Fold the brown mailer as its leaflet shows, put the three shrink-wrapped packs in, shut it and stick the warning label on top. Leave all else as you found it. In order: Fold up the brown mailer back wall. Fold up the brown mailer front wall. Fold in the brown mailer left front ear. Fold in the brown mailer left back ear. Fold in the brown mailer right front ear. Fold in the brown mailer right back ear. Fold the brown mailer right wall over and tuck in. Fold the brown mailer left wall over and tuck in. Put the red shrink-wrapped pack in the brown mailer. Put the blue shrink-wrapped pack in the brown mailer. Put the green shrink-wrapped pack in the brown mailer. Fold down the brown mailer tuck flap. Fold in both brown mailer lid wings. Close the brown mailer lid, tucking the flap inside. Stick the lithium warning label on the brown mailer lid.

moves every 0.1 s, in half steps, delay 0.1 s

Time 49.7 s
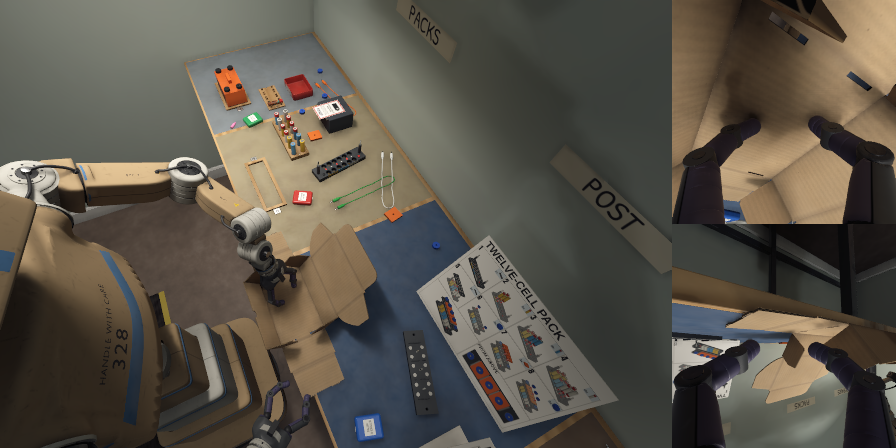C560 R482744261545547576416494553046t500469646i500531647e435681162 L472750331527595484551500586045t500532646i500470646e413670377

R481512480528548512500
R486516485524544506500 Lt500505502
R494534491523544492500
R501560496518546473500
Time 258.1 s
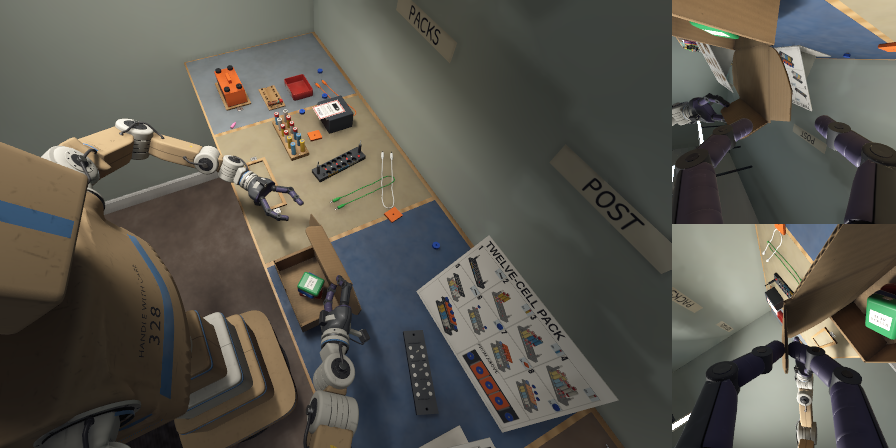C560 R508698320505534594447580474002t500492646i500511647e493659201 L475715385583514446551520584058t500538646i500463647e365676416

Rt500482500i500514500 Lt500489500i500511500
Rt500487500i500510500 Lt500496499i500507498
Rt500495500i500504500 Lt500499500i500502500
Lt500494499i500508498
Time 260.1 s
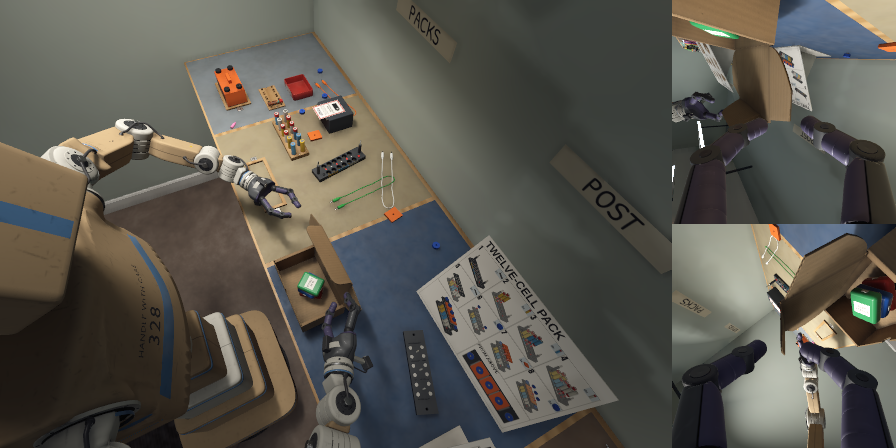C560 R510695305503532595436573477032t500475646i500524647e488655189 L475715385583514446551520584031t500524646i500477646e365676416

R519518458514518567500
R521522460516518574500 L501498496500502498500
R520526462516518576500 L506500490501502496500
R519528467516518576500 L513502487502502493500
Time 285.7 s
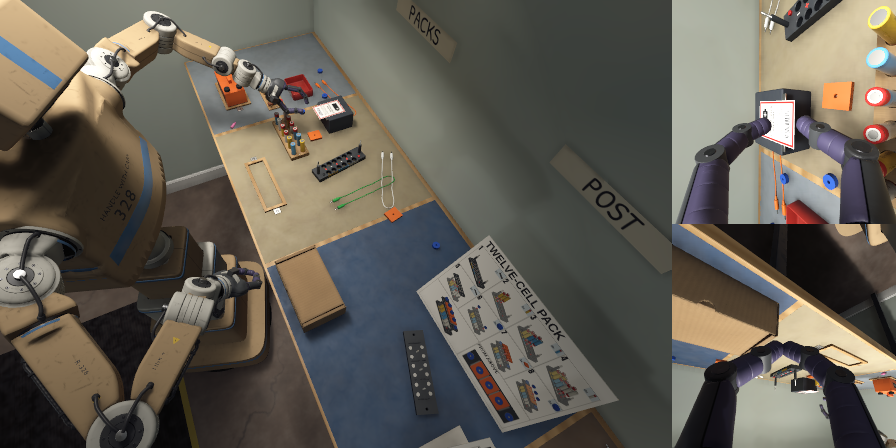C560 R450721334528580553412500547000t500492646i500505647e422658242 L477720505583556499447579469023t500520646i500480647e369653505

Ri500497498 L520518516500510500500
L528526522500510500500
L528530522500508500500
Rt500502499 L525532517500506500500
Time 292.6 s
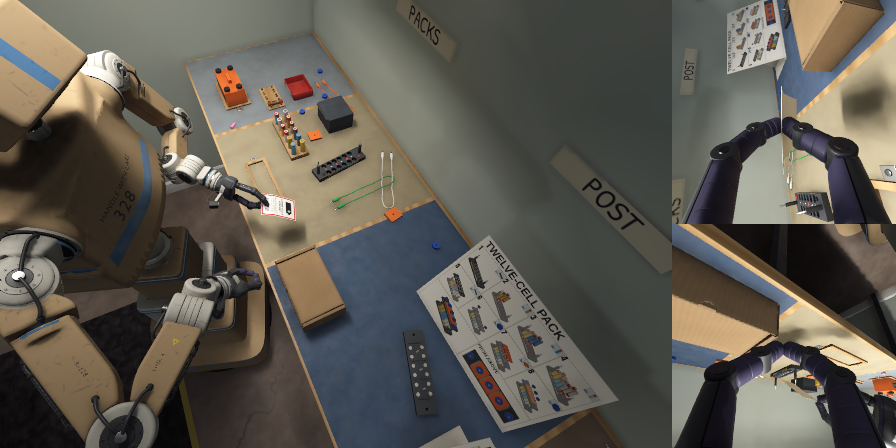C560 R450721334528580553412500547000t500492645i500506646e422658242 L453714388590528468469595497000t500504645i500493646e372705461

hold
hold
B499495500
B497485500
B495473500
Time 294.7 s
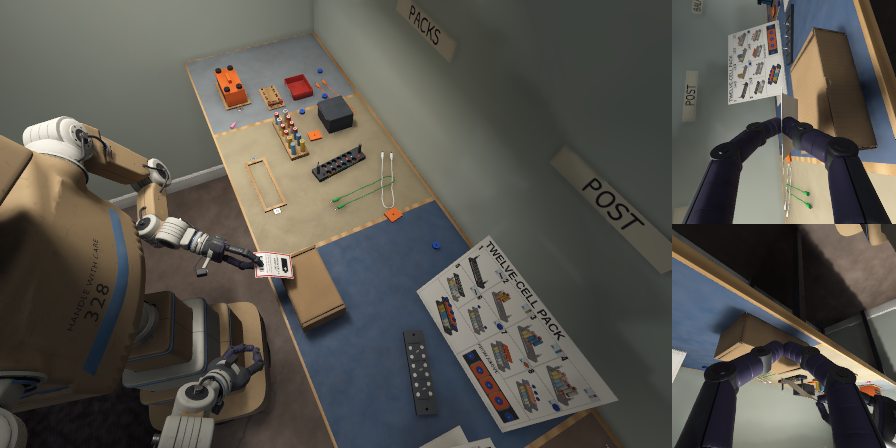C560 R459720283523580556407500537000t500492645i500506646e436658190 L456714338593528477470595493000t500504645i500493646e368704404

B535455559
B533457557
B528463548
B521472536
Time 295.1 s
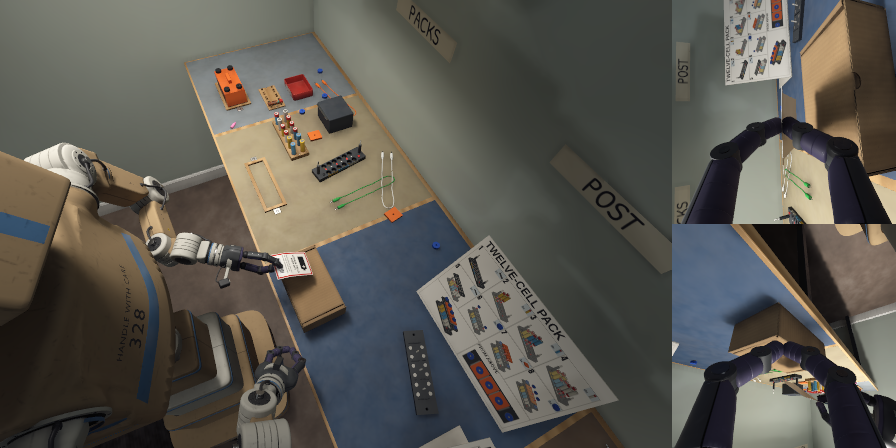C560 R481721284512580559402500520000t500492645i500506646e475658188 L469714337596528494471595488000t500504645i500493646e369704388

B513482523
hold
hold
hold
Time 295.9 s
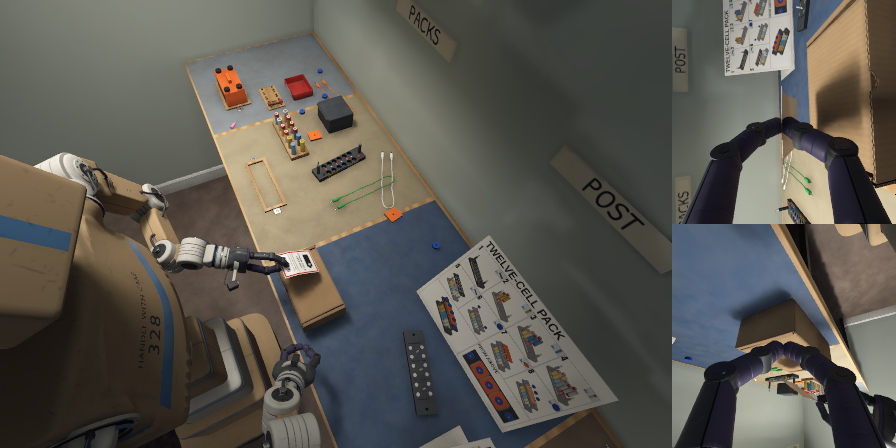C560 R487721285509580560401500515000t500492645i500506646e491658190 L472714338596528499472595487000t500504645i500493646e371704381

hold
R509494531498496500500 L508506482
R524490564498492500500 L522514464501498498500
R536488588496488501500 L527516458
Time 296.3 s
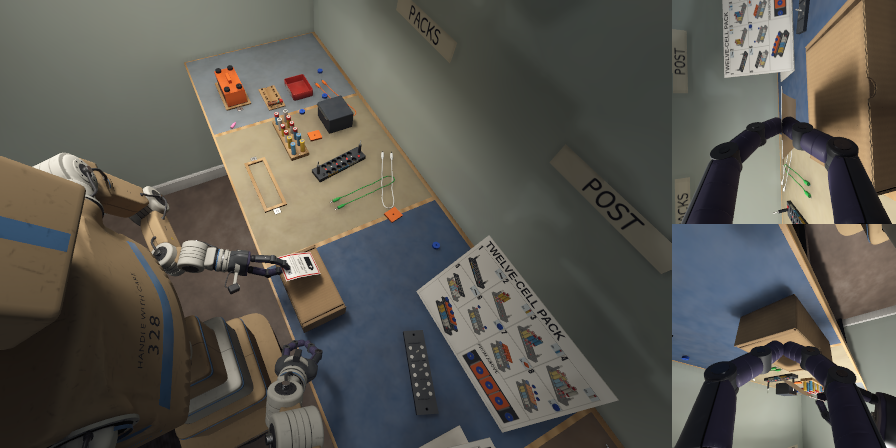C560 R489720289508580560401500513000t500492645i500506646e492658192 L474715335596528499472595487000t500504645i500493646e372705379

R541484601496486499500 L524514461501498498500
R540484604496486499500 L513508476
R536484598496488499500
R531486585496490499500
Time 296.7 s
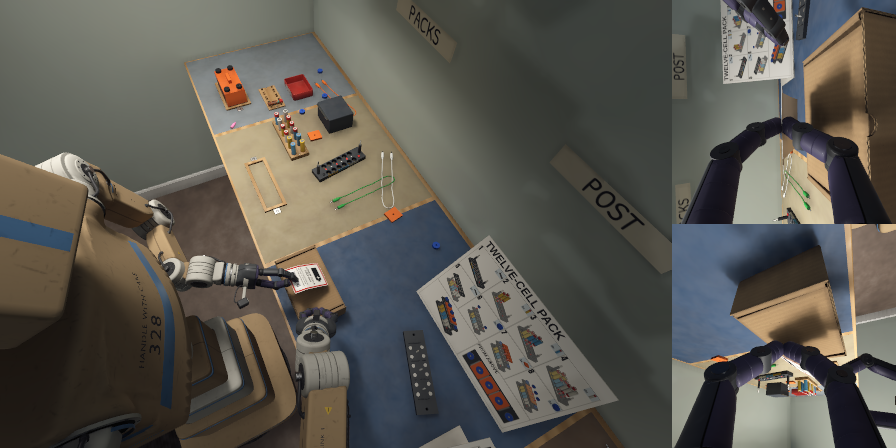C560 R497718311501582557400500503000t500492645i500506646e499657214 L478718329596526501474596487000t500504645i500493646e376708369

R521488563498492499500
R512492534
hold
hold
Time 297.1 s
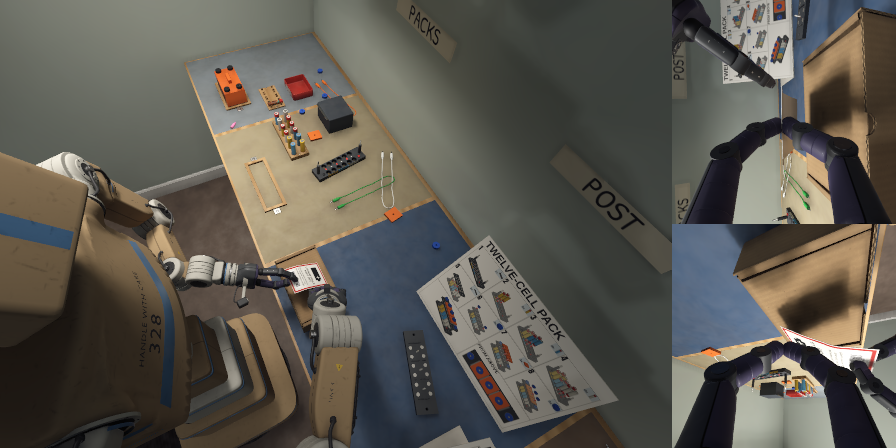C560 R502717322498583556400500497000t500492645i500506646e500655229 L478718329596527501474596487000t500504645i500493646e376708369

hold
L502502500500498500500
R499498502 L504506501500496498500
R494504510500494500500 L506508501500494498500
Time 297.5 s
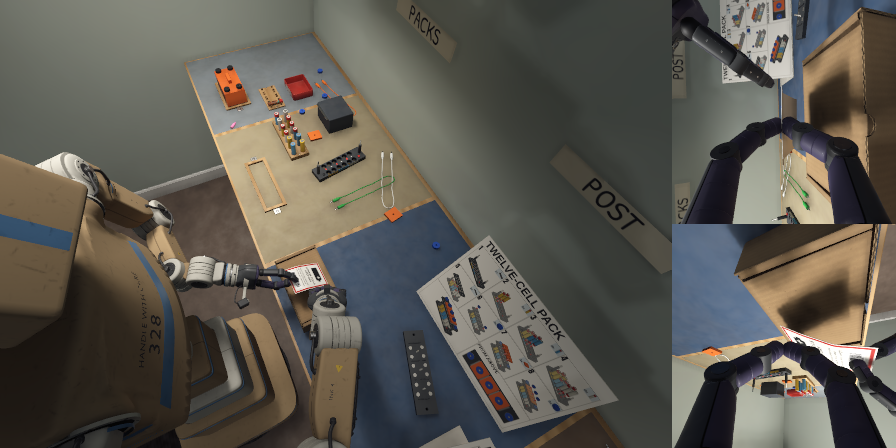C560 R502716322499583556400500498000t500492645i500506646e500655229 L479718329596526502474596487000t500504645i500493646e376708369

R490512519500486500500 L506510501500494500500
R488518528500482500500 L504512501500496502500
R487520532500480500500 L500512500499496502500
R487522532500484500500 L498514499497498505500
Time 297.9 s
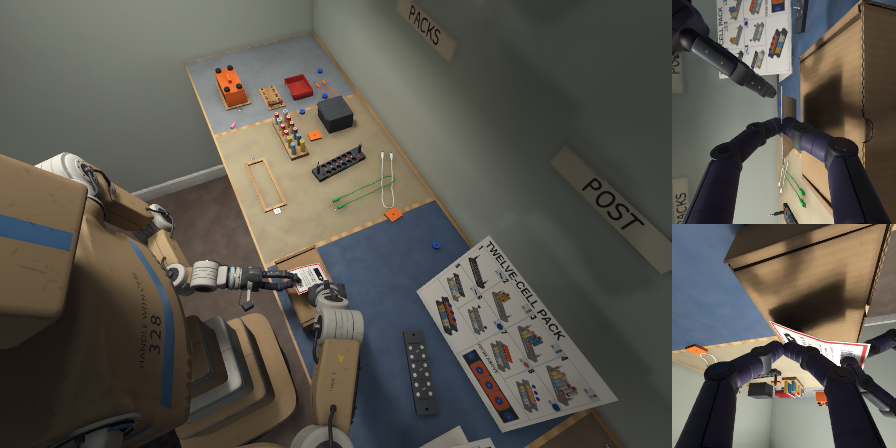C560 R500720327493583556401500487000t500492645i500506646e499656233 L480721329596527505474596486000t500504645i500493646e377709366

R489524530500490498500 L496514499498500507500
R491528529 L494514499498500507500
R492532527500498500500 L493514498496500507500
R494530516 L493512498
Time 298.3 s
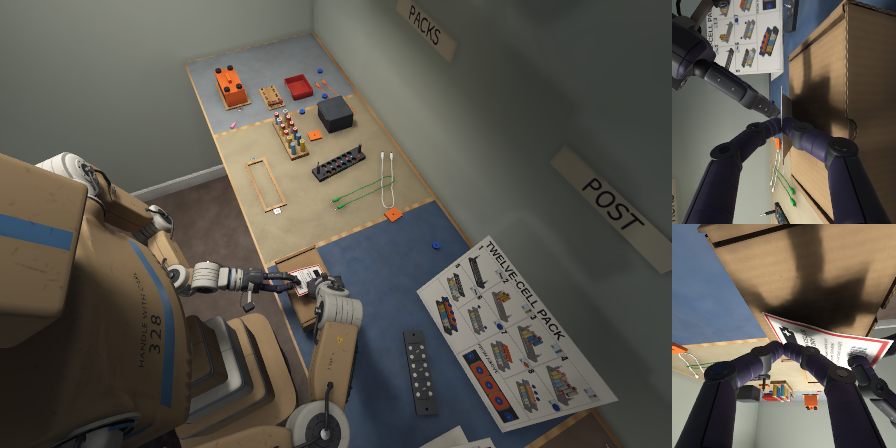C560 R498726334489583555402500480000t500492645i500506646e497657242 L480725329595531505470594483000t500504645i500493646e377709365

R497524505 L496508499497500505500
R498522500 Le508498508
R498518499 L498498499
R498514499
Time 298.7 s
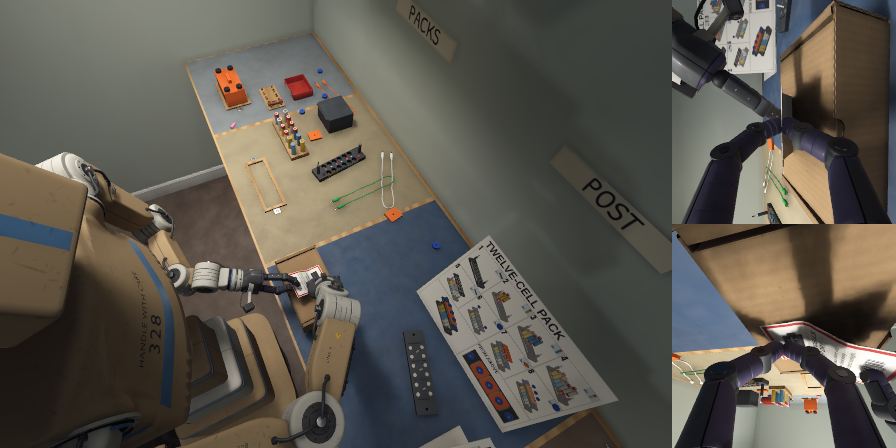C560 R498732335489583555402500480000t500493645i500506646e495661245 L479727329594534504467593482000t500504645i500493646e377709366

R497516497t500507497i500488495
Rt500512494i500479489 L498496499
Rt500514493i500477487
Ri500477488
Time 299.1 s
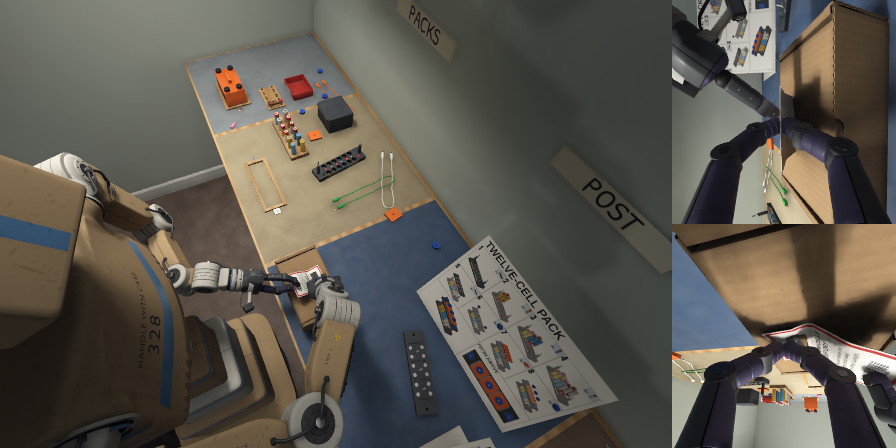C560 R498732335489582556402500480000t500494644i500505645e495661245 L479727329594534504467593481000t500504646i500493646e377709366

Rt500514494
Lt500489495i500518491
Lt500496498i500506497
Lt500501500i500499500
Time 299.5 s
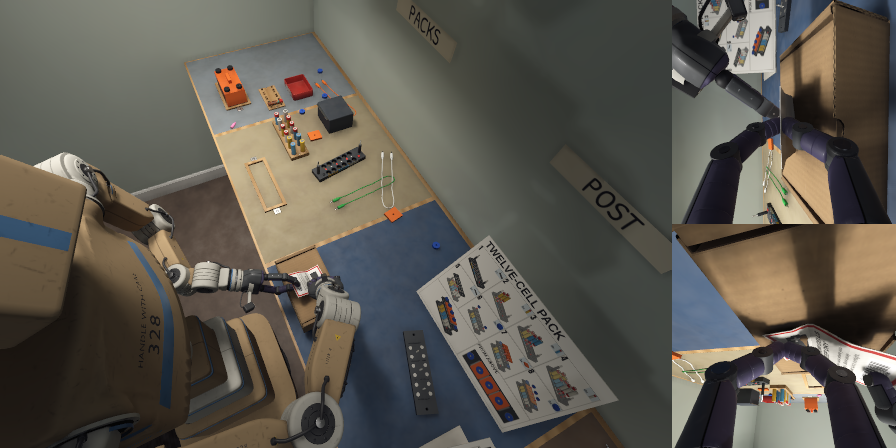C560 R498732335489582556402500480000t500494644i500505645e495661245 L479727329594534504467593481000t500504646i500493646e377709366

Rt500515494i500476488 Lt500503500i500497500
Lt500505500i500495500
Lt500513500i500490500
Ri500476487 Lt500514500i500493500
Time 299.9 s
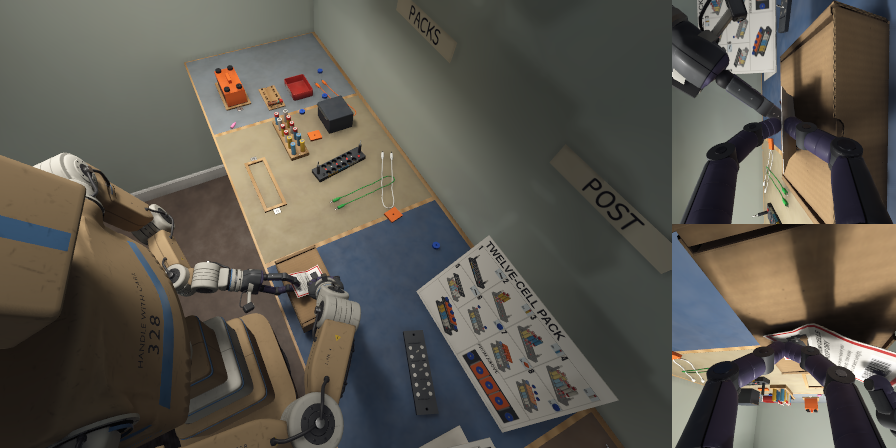C560 R498732335489582556402501480000t500495645i500505646e495661245 L479727329594534504467593482003t500509646i500489646e377709366

Lt500512500
Lt500507500
hold
Lt500501500
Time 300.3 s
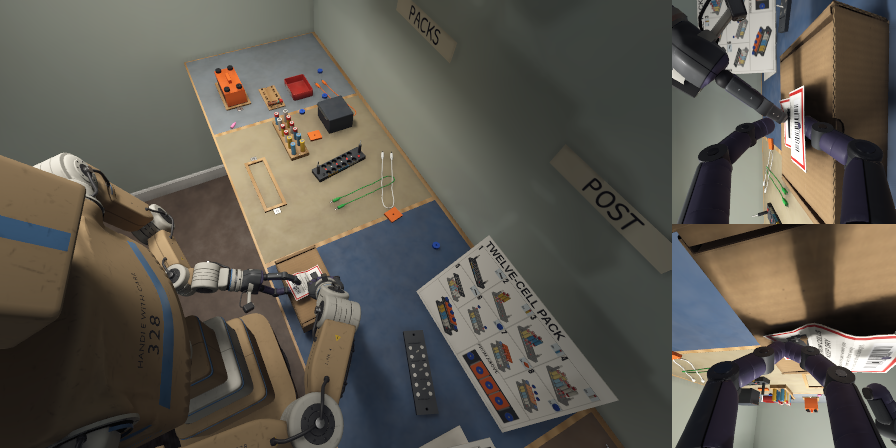C560 R498732335489582556402501480000t500495645i500505646e495661245 L479727329594534504467593482022t500522645i500483646e377709366

Lt500499500
Lt500498500
Lt500497501
L498496499t500497501
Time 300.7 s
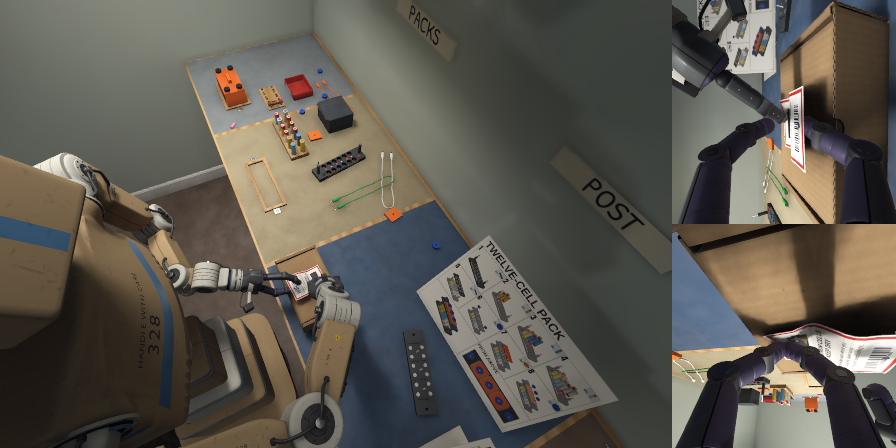C560 R498732335489582556402501480000t500495645i500505646e495661245 L479727329594534504467593482021t500521645i500483646e377709366

hold
L495498497t500498500
L493498496
L491496496
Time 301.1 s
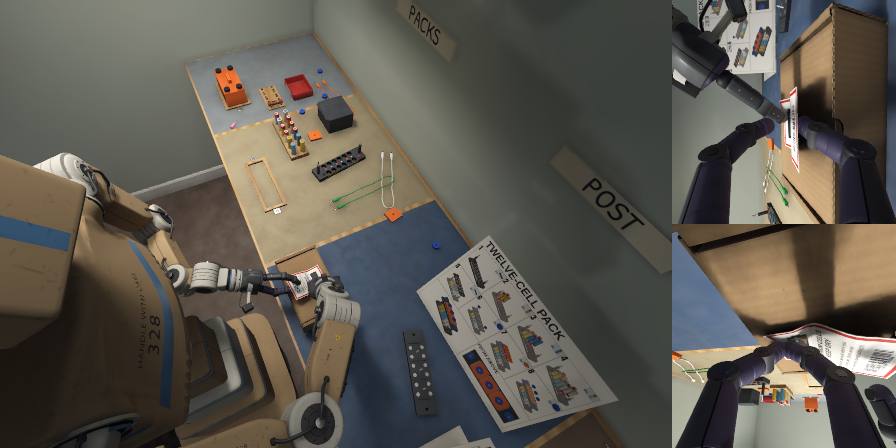C560 R498732335489582556402501480000t500495645i500505646e495661245 L479727328594534504467593482018t500518646i500483646e377709366

Rt500514493 L488496495t500499500
L486498493
L481496490t500496499
L477496489
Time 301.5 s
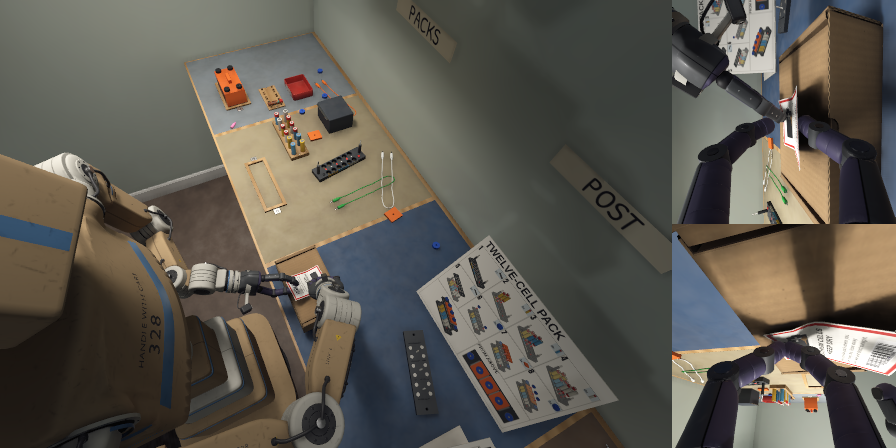C560 R498732335489582556402500480000t500495645i500505646e495661245 L477727328594534505467593482021t500521648i500483646e376709365

R495516497 L470494485t500494497
L465494484t500494497
L467494483t500493496
L470494485t500492496
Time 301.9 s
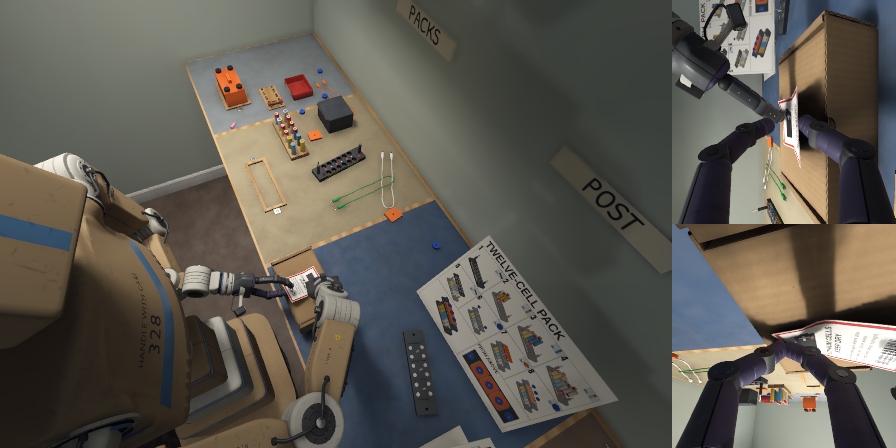C560 R497732336488582556402500479000t500495645i500506646e495661245 L473727326594534505468593482021t500521648i500483646e373710364

Rt500514493 L479496491t500494497
hold
hold
Lt500501500
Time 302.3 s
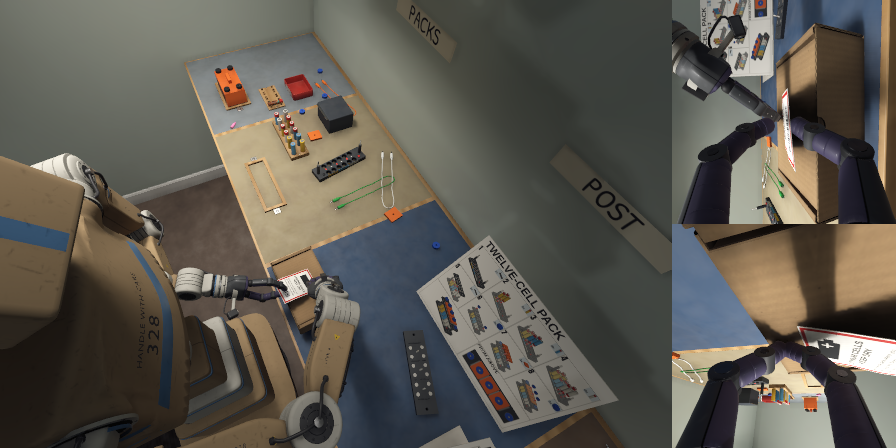C560 R498732336489582556402500480000t500496645i500506646e495661245 L470726324594534504467593482013t500513644i500483646e371710362

Lt500502501
Lt500503501
L500498498t500503501
L501498498t500502501
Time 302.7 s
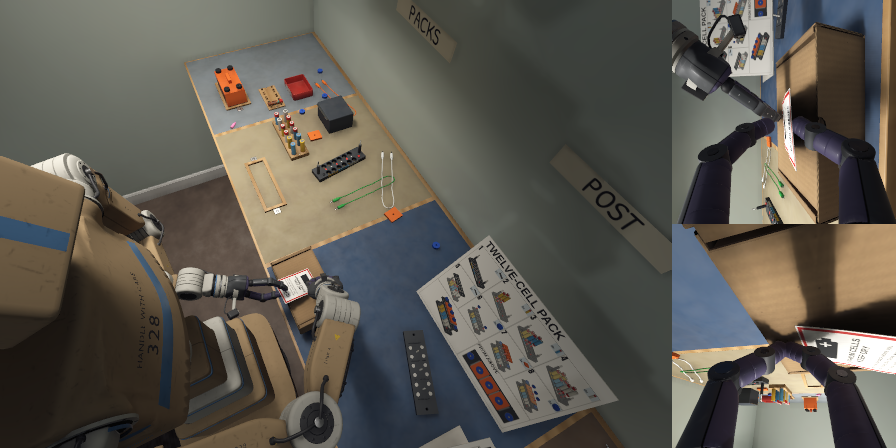C560 R498732336489582556402500480000t500496645i500506646e495661245 L470726324594534504467593482015t500515645i500483646e371710362

Lt500502501
Lt500501501
Lt500501501
hold
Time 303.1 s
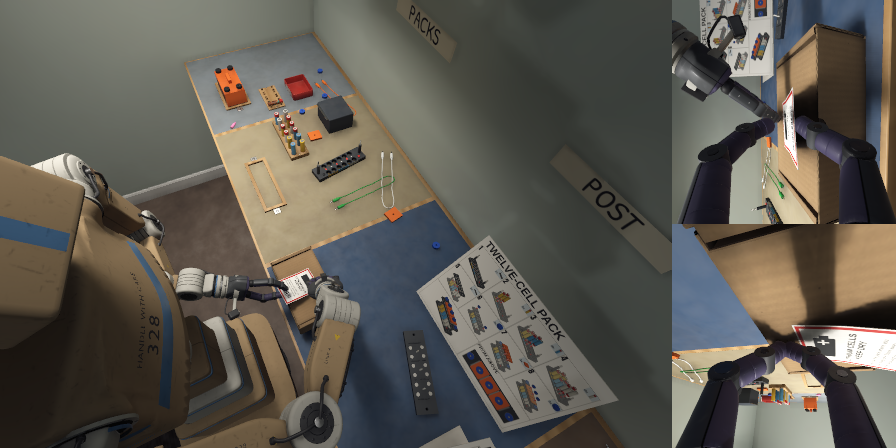C560 R498732336489582556402500480000t500496645i500506646e495661245 L470726324594534504467593482018t500518646i500483646e371710362

hold
hold
L498500499t500499500i500504500
L496504499
L496504499i500504500
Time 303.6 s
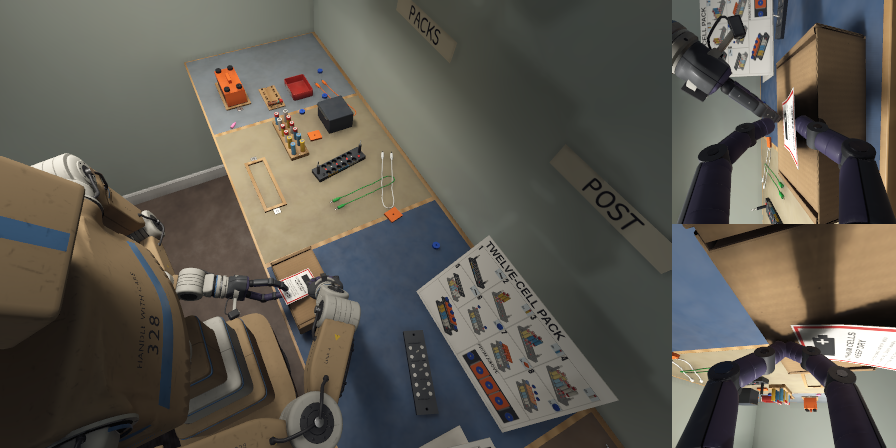C560 R498732336489582556402500480000t500496645i500506646e495661245 L470726324594534504467593482017t500518646i500484646e371710362

L496504499i500504500
Li500504500
Li500504500
Li500505500
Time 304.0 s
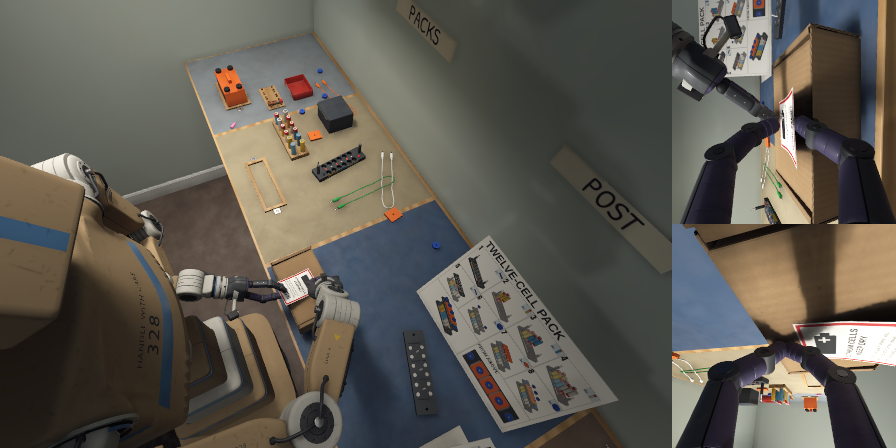C560 R498732336489582556402500480000t500496645i500506646e495661245 L470728324594534504467593481012t500517646i500488646e370710362

Li500505500
Li500505500
Lt500496498i500503498
Lt500492497i500506496
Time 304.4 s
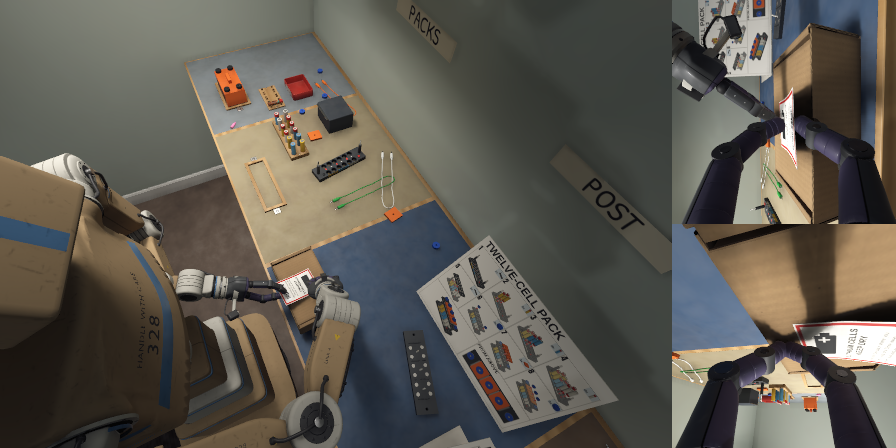C560 R498732336489582556402500480000t500496645i500506646e495661245 L470728324594534504467593481007t500517646i500494647e370710362

Lt500491497i500509495
hold
Lt500495498
Lt500494498i500508496
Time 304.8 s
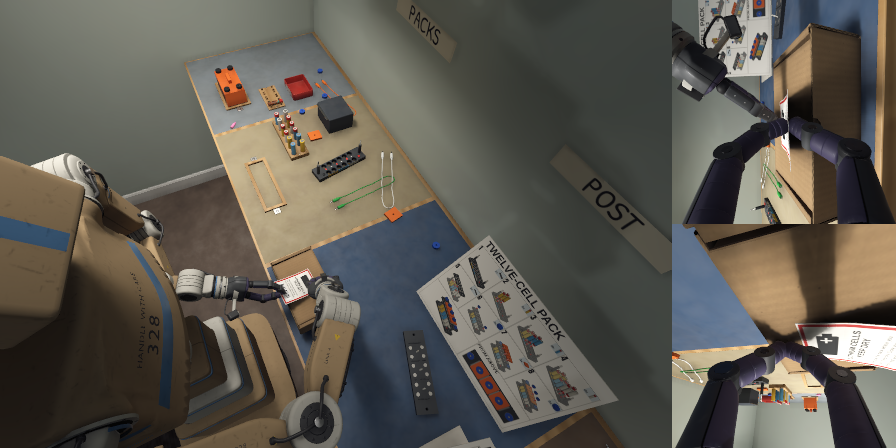C560 R498732336489582556402500480000t500496645i500506646e495661245 L470728324594534504467593482000t500512644i500498644e370710362

hold
R499514494
R499502494
R499488494
R500474490498502499500
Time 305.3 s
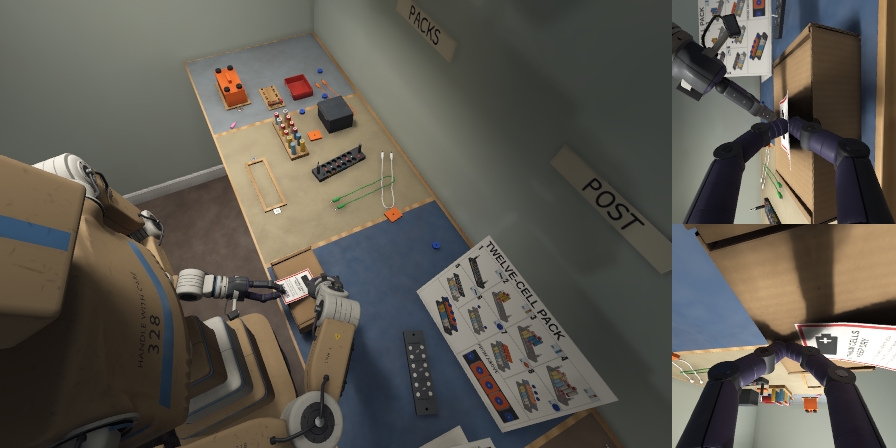C560 R498732335489583555402500480000t500495645i500506646e495661245 L470728324594534504467593481000t500511644i500498644e370710362

R502460483500504500500 L497494497
R507454461500510500500 L498488499501506498500
R513452443500514500500e518478440 L500480500501510496500
R515458443500514500500e516476439 L502474500501512496500
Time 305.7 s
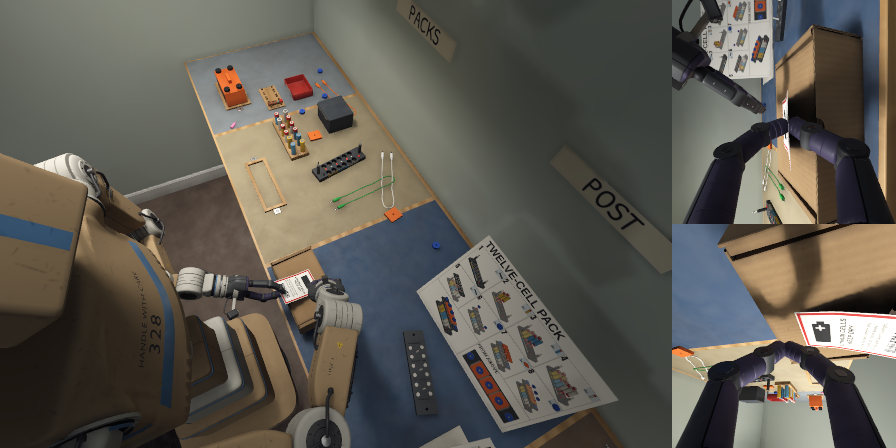C560 R499726331491583555401500484000t500495645i500505646e497658240 L470727324594534503467593482000t500511644i500498644e370710363

R511468452500510500500e510486454 L502474501503512495500
R506482472500506500500e504494474 L507472504502508493500
Rt500508496i500484492 L510472506502504493500
Rt500501499i500494498 L512474507502500493500
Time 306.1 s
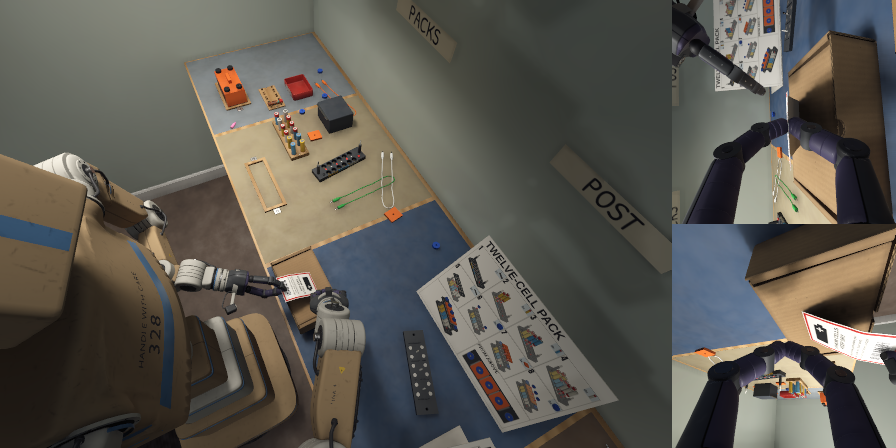C560 R502719321496583556400500492000t500495645i500505646e500655229 L472721324595530496470594486000t500511644i500498644e371708369

R498498500t500500499i500496498 L510478506502498493500
L505486503
hold
hold
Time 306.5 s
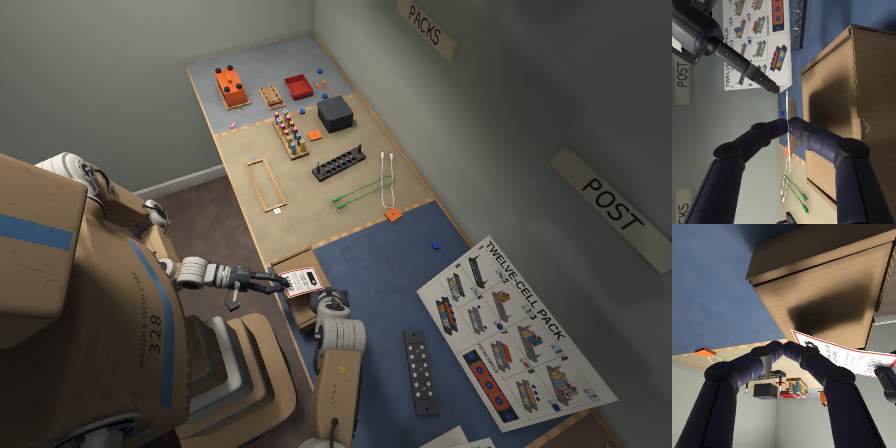C560 R502719321496583556400500492000t500492645i500506647e500655229 L474717325596526497473596488000t500511644i500498644e373708369

Rt500502499
hold
hold
hold
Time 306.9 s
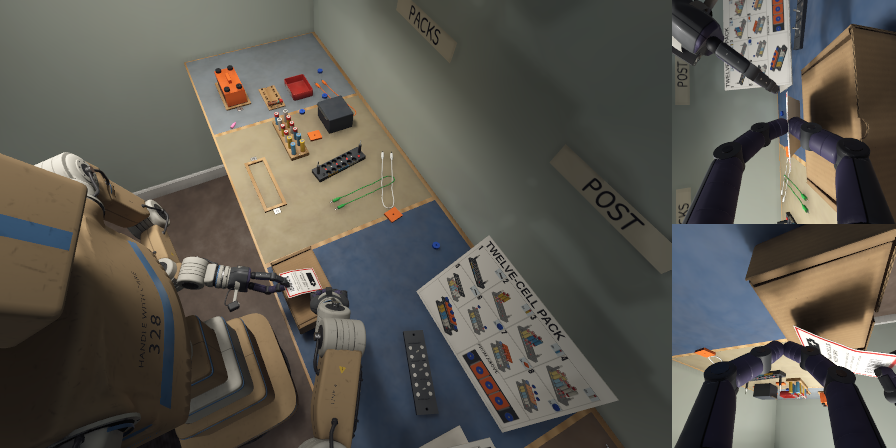C560 R502719321496583556400500492000t500492645i500506646e500655229 L474717325596526497473596488000t500511644i500498644e373708369

hold
R496496501
hold
R498498500
Rt500502499
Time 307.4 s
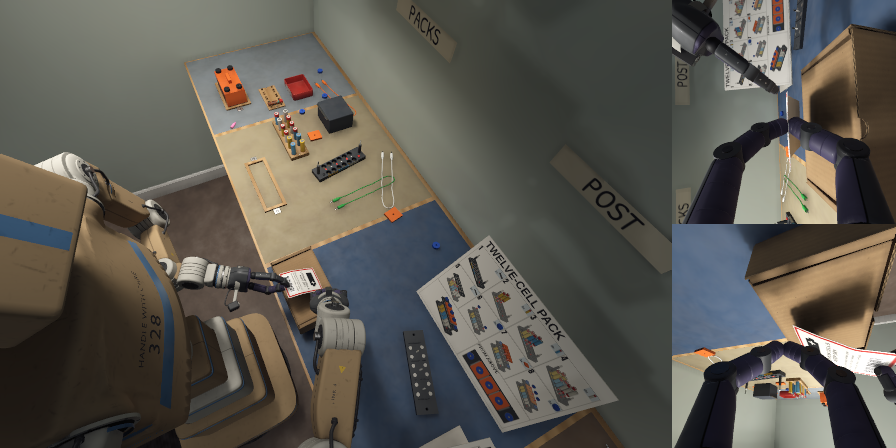C560 R502719322496583556400500492000t500492645i500505646e500655229 L474717325596526497473596488000t500511644i500498644e373708369

L502500501
Ri500497498 L508504506
L513508511502498500500e517496512
L515510513
R495498505500492500500 L510514508499498502500
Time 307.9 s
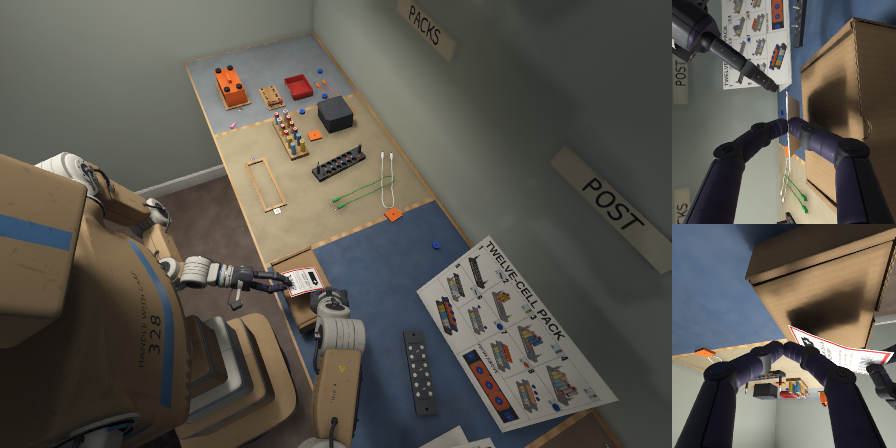C560 R502719322496583556400500492000t500492645i500506646e500655229 L476719327596526498474596488000t500511644i500498644e375708371

R493502514500480500500 L503516503497498505500
R491506523500468500500 L496518499495498512500
R489508530500458500500 L493518498491500521500
R485510532500458500500i500496499 L493516498487500530500
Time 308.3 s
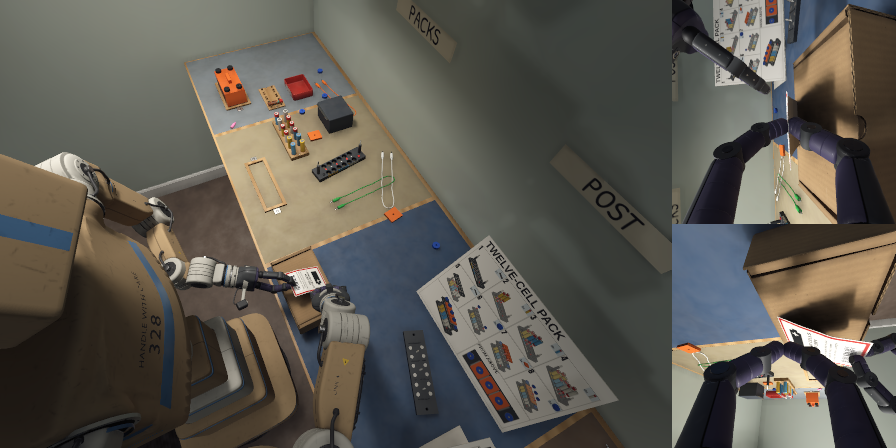C560 R501720324488583555402500478000t500492645i500506646e500654233 L477723328595530499470594485000t500511645i500498644e376707371

R485512532500464500500 L494516499484500535500
R485516530500474500500 L495514497482502537500
R486520526 L497510497484502535500
R487524522 L498506499490500525500
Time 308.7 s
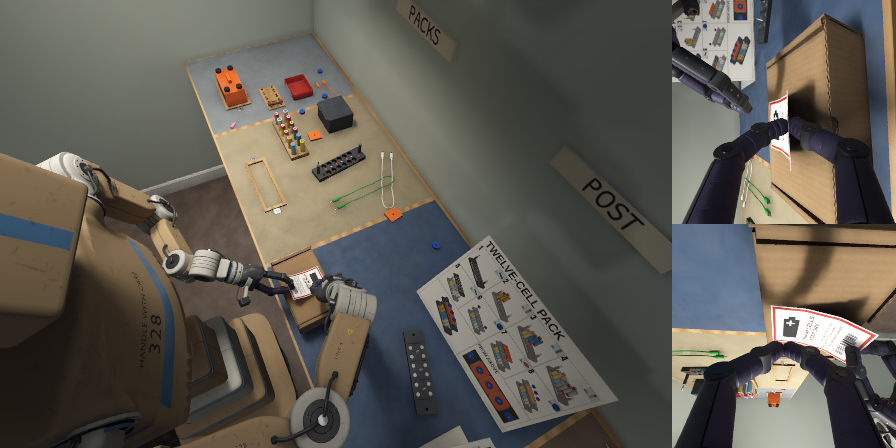C560 R499723330474583550411499455000t500492645i500506646e497652247 L476727327587549494451584477000t500511645i500498644e379706373

R489528515500500498500
R492526508 L496498499
R494522501
R496516499
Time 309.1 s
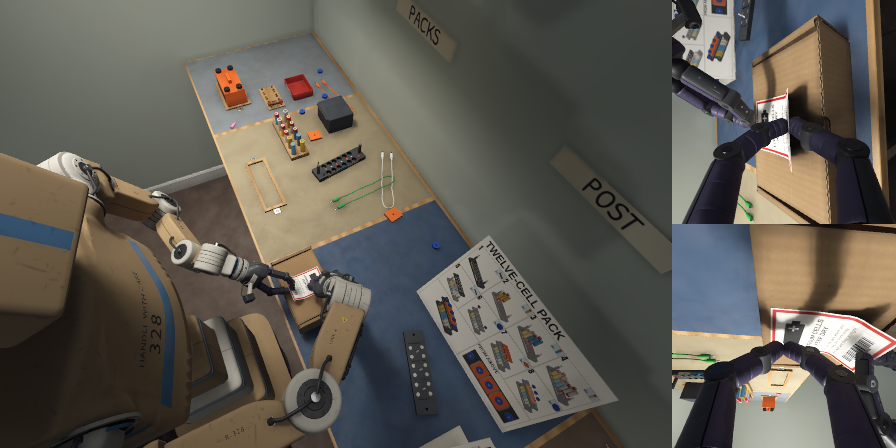C560 R496730335473583549412500452000t500492645i500506646e494655252 L476729327579560491440575472000t500511645i500498644e381705375

R498512499
R498508499
Rt500505498i500493497
R497500497t500511495i500484492
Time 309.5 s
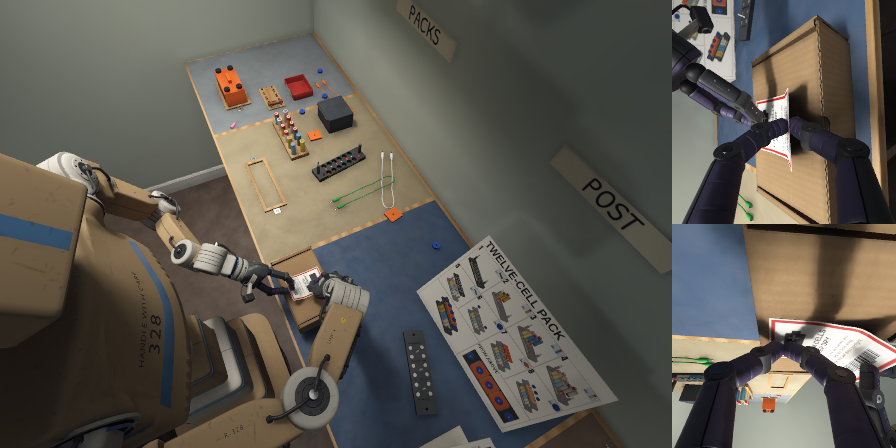C560 R496732335473583549412500452000t500492645i500505646e493656253 L476729327579560491440575472000t500511645i500498644e380705375

R495490497t500516492i500477487
R491482496
R481478490t500515493
R476484485
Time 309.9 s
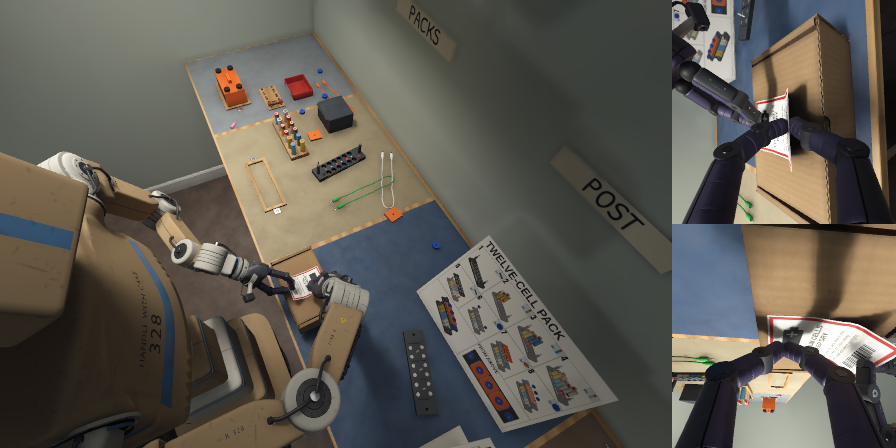C560 R496731335473583549412500452000t500494645i500505646e494656252 L476729328579560491440575471000t500511645i500498644e380705375

R474494486i500477487
R479508489t500515493i500476487
R486520493
R495514497t500513493i500478488
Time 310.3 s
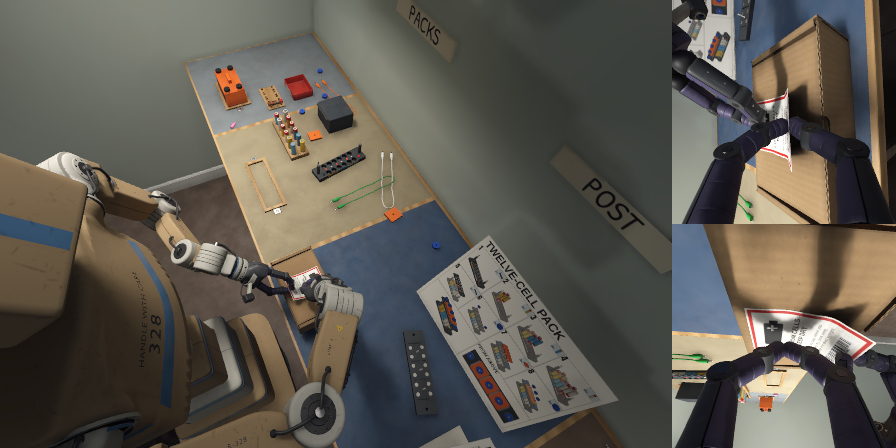C560 R491730332474583549412500452000t500494645i500505646e496657247 L476729328579560491440575472000t500511645i500498644e380705375

R498504499t500507497i500487494
Rt500500499i500497498
Lt500496499i500505498
R497506495t500501499 Lt500499500i500501500
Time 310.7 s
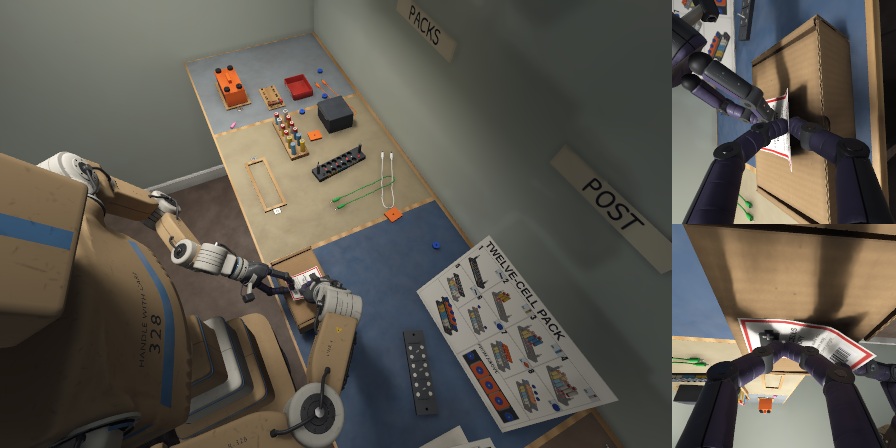C560 R491732332473583549412500452000t500493646i500505646e495658247 L476729328579560491440575472000t500511645i500498644e380705375

R499514494i500497499 Lt500502500i500498500
R499520494t500506497i500491496 Lt500504500i500496500
R498524492t500512495i500483492 Lt500507500i500491500
R498524492t500515493i500478488 Lt500508500i500489501
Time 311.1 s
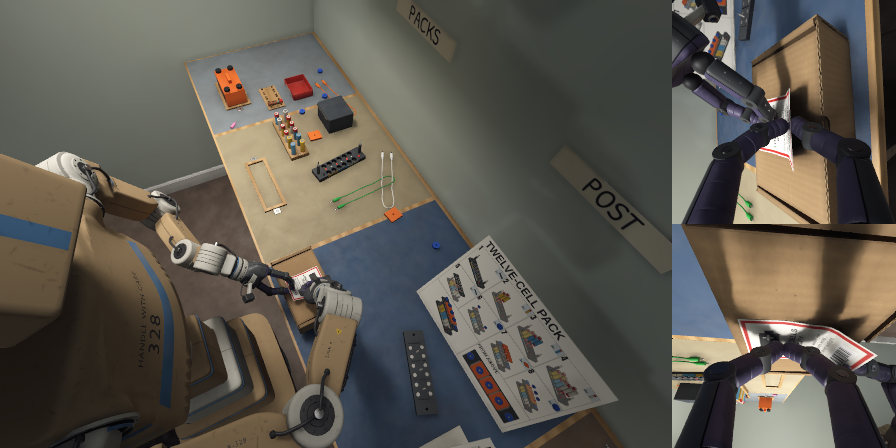C560 R491733332473582550412501452000t500493645i500505645e495659247 L476729328579560491440575472001t500514645i500496644e380705375

L498496499t500507500i500490502
Ri500478489 Lt500505501i500493502
Rt500514494 Lt500504500
Ri500477489 Lt500502500
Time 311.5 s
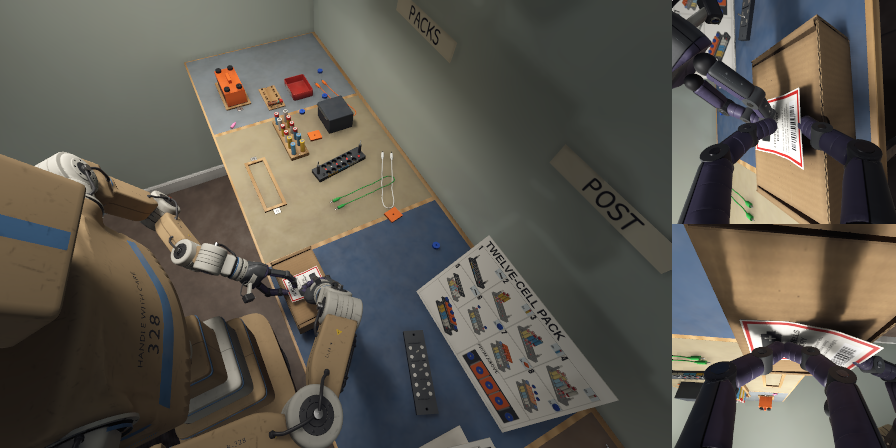C560 R491733333473582551412501452000t500494644i500505645e495659247 L476729327579560491440575472019t500522646i500486646e380705375

Rt500515494 Lt500501500
Li500499500
hold
Ri500476488 L498496499t500499500
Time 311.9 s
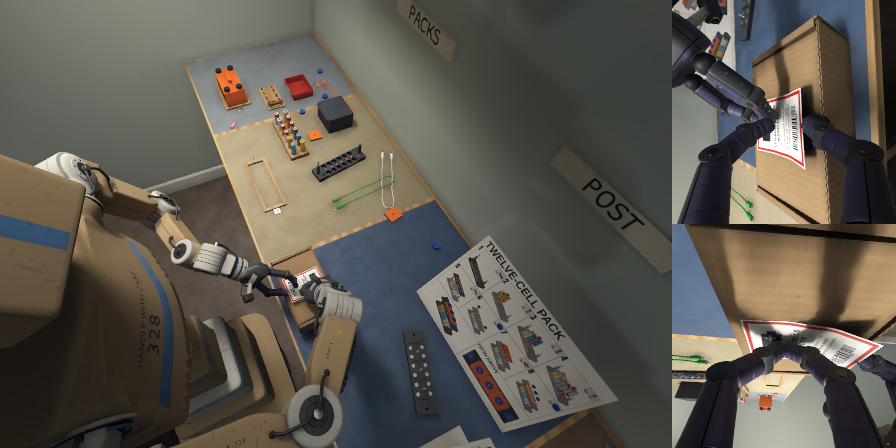C560 R491733333474582551412501452000t500495644i500505645e495659247 L476729327579560491440575472024t500524646i500483646e380705375

L495494497
L495492497t500498500
L493492496
L488492495t500499500
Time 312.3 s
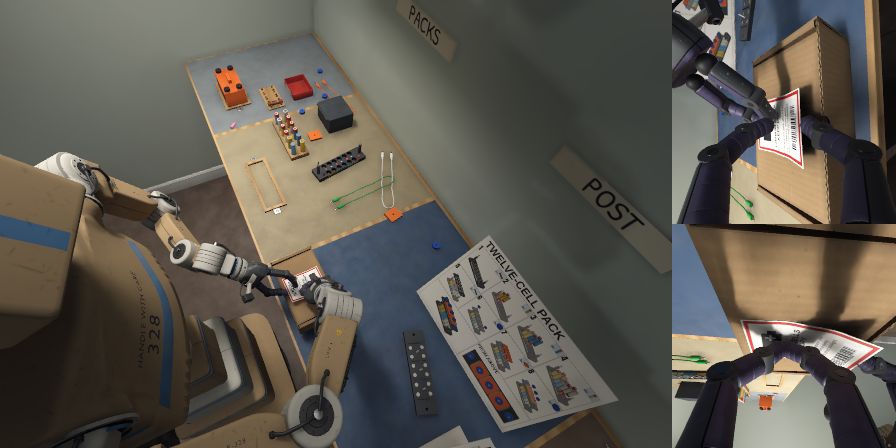C560 R491733333473582551412501452000t500495644i500505645e495659247 L476728327579560491440575472023t500522646i500483646e380705375

L488494493
L486494491
L483494490
L481494490
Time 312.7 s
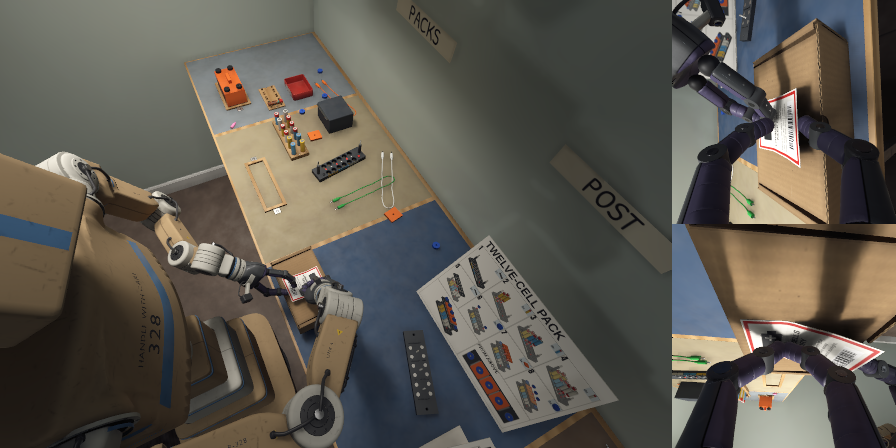C560 R491733333473582551412501452000t500495645i500505645e495659247 L475727327580560491440575471021t500521647i500483646e381705375

Lt500499500
Lt500497500
hold
hold
